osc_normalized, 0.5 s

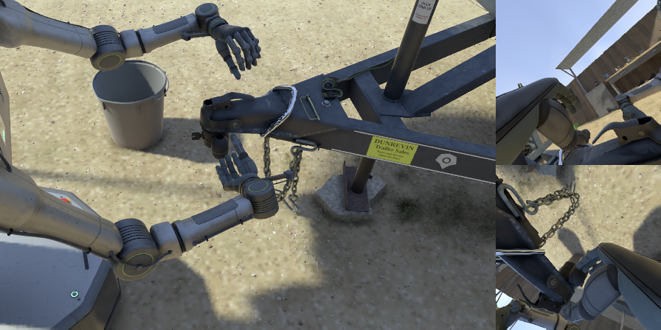R 670 41 457, -8 96 26, 6 26 -96, 86, tips 18 4 148, 25 108 149, 5 108 149, -15 109 145, -33 110 129. L 742 207 598, 14 -81 -57, -9 56 -82, 46, tips 18 -24 148, 25 -87 149, 5 -87 149, -15 -89 145, -33 -91 130. Camera 327 -973 1462, 25 66 -71, 94 -33 3

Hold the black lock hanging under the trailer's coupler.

[0.002, -0.003, -0.252, 0.000, 0.000, 0.000, -0.51, 0.000, 0.000, 0.000, 0.000, 0.000, 0.000, 0.000, 0.000, 0.000, 0.000, 0.000, 0.000, 0.000, 0.000, 0.000, 0.000, -0.001, -0.253, 0.000, 0.000, 0.000, 0.20, 0.000, 0.000, 0.000, 0.000, 0.000, 0.000, 0.000, 0.000, 0.000, 0.000, 0.000, 0.000, 0.000, 0.000, 0.000]
